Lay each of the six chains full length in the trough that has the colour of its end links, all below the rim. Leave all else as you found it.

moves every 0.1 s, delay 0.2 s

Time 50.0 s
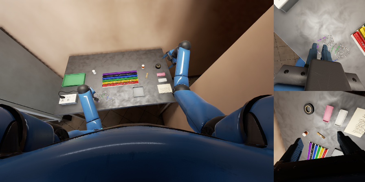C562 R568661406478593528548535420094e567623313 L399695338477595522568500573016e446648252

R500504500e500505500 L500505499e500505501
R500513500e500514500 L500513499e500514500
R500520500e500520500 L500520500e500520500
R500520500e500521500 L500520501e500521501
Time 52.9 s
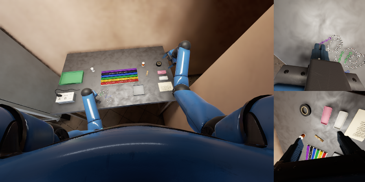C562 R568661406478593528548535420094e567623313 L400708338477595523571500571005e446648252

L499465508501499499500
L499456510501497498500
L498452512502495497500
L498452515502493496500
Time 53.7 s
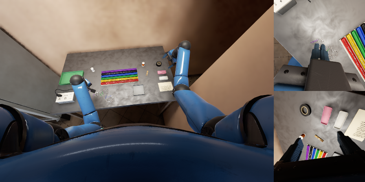C562 R568661406478593528548535420094e567623313 L399672348481595525559490580005e440646266

L498452518508491497500
L498451518509490497500
L498451517510490497500
L498454515510491497500
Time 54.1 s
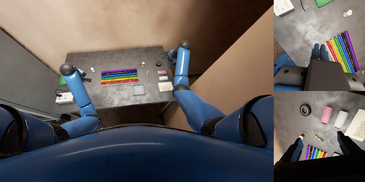C562 R568661406478593528548535420094e567623313 L398653355482593532548480585005e436643274

L498462512510491496500
L498471510509490496500
L499479506507490496500
L500485503505491496500
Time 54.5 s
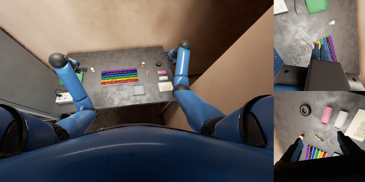C562 R568661406478593528548535420094e567623313 L397634362481588544532463587005e431638284

L500492501503494497500
hold
hold
hold
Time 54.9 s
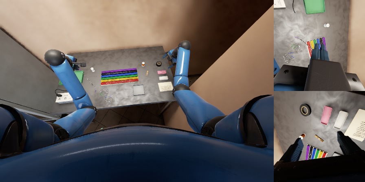C562 R568661406478593528548535420094e567623313 L397630363480586547522457588005e430638286

L500496499503496498500
L500493498506491496500
L500493498505490495500
L500494498503490494500
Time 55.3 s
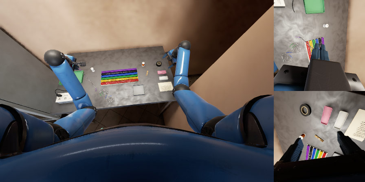C562 R568661406478593528548535420094e567623313 L397628363480584549515453587005e431638285

L500495498503490494500
L500496499504490495500
L500497499505489495500
L500497498505490494500
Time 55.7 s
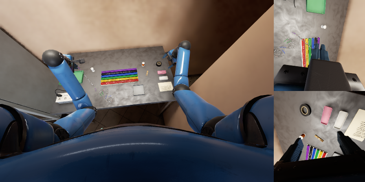C562 R568661406478593528548535420094e567623313 L397626362479583551497447585005e430638285

L503497499504491494500
L506496502503492494500
L510492505504492494500
L514487508506493494500
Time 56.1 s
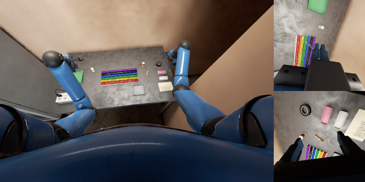C562 R568661406478593528548535420094e567623313 L398625362479582553480443580005e431638285

L518486510506495494500
L522486513505496494500
L527490516504497493500
L531496519502498493500
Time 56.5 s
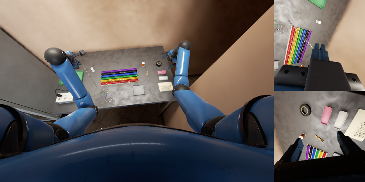C562 R568661406478593528548535420094e567623313 L404620366481580557469440574005e432637287

L535499522501499493500
L538500524500500492500
L540500524498501492500
L541500525497502494500
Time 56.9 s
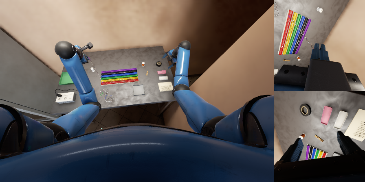C562 R568661406478593528548535420094e567623313 L421618376489580559460442571005e438634294

L542500526496504495500
L541500526494505497500
L541499526493506498500
L541499526493508499500
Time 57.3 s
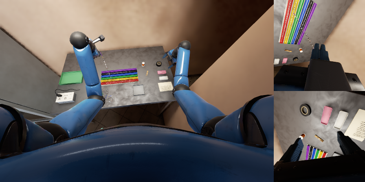C562 R568661406478593528548535420094e567623313 L439618388498585553459451577005e444628304

L541499526494508500500
L541499526493508500500
L541499526493508501500
L541499526493507501500
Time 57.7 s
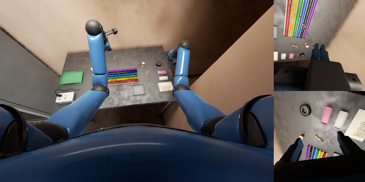C562 R568661406478593528548535420094e567623313 L457618400504590543469460586005e452618314

L540499525493506501500
L538498524493506501500
L535498523496506500500
L532499521499505500500
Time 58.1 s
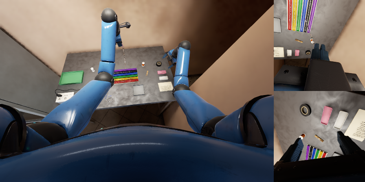C562 R568661406478593528548535420094e567623313 L475618411506595531478470593005e461603324

L527499518500504500500
L522499515500503500500
L518502512501503500500
L514505510
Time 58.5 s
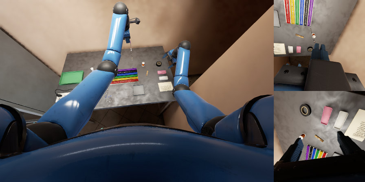C562 R568661406478593528548535420094e567623313 L487618419507595529484473595005e467590329

L510507507501501499500
L507508504500501499500
L503505502
hold
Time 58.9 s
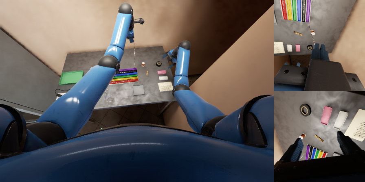C562 R568661406478593528548535420094e567623313 L492621423509595529486472595005e469586330

hold
hold
hold
hold
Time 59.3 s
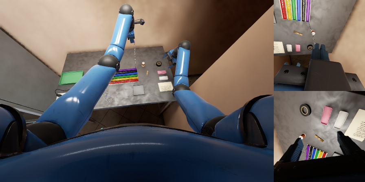C562 R568661406478593528548535420094e567623313 L492622423509595529486472595005e469585330

L497501499
L494503499
L491505499501500501500
L488507499
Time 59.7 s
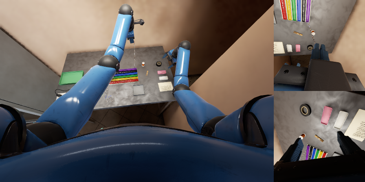C562 R568661406478593528548535420094e567623313 L491622423509595529486472595005e468587330

L484512498502500500500
L481516497502500500500
L476523497502500501500
L472527497503500501500
